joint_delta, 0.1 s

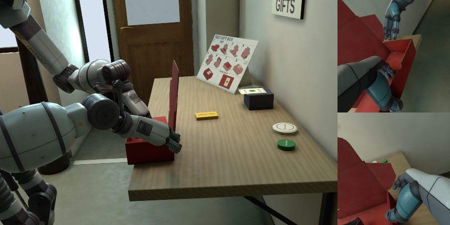R joints 20 42 -27 110 40 -48 74, 627 -158 95, 10 74 -67, 92 -32 -21, 69, tips 21 14 153, 29 104 155, 6 102 154. L joints 26 28 -41 114 25 -74 13, 523 29 28, -8 5 -100, -81 58 10, 79, tips 21 -8 153, 30 -107 155, 6 -109 154. Torso joints 553. Base. Camera 699 -1012 517, -4 93 -36, 100 2 -7

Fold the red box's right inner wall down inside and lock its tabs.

R555532457424723557336508t500496500i500502500m500504500 L513492489471505468497501t500500500i499510501m500487502 T498 B500500500
